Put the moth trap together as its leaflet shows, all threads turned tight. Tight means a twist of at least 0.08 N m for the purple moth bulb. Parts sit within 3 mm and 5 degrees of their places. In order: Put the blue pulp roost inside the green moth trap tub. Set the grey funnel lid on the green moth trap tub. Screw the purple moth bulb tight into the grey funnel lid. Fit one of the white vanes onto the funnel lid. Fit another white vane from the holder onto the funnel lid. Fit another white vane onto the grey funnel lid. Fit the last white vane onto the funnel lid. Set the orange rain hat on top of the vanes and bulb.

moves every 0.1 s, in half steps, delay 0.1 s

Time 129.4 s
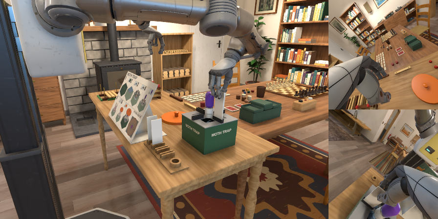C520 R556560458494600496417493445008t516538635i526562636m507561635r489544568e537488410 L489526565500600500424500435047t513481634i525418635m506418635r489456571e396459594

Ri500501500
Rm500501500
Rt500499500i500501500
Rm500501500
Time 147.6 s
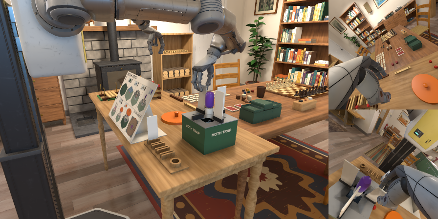C520 R544561486500600500412501453018t516533634i525567635m507568635r489543572e532486428 L489527565500600500424500435047t513481634i525418635m506418635r489456571e396459594

R489498493i501500500m500499499r500500498
R491498493i500499500m500499500r500500499
R491498493t500501499i499500500m500499500
R491498493t500502499r500500499
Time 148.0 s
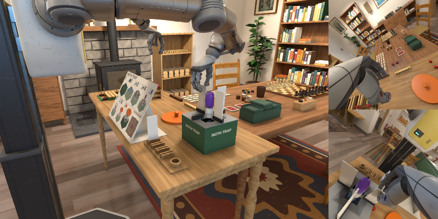C520 R542560486501600500412501453014t516536634i525567635m507566635r489543570e533485427 L489526565500600500424500435047t513481634i525418635m506418635r489456571e396459594

R494498495t500500501i500498500m500499500r500500501
Rt500501500i501500500
R498498496r500500499
Rt500499500i500500501r500500501
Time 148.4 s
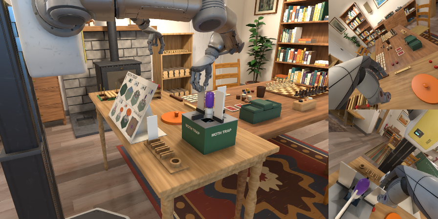C520 R542560485501600500412501453012t516538634i526566635m507565635r489543571e533485426 L489526565500600500424500435047t513481634i525418635m506418635r489456571e396459594

Rt500501500i499500500r500500501
Rt500499500m500499500
Rt500503501i500496500m500496501
Rm500496500
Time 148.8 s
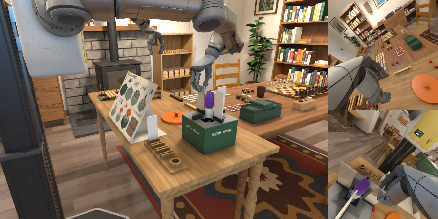C520 R542560485500600500412501453011t516537634i525566635m507564635r489543572e533485426 L489526565500600500424500435047t513481634i525418635m506418635r489456571e396459594

Rt501504500i501496500m500495500
Rt501506500i500494500m500494500
Rt501506500i500494500m500495500
Rt500501500i500494500m500499500
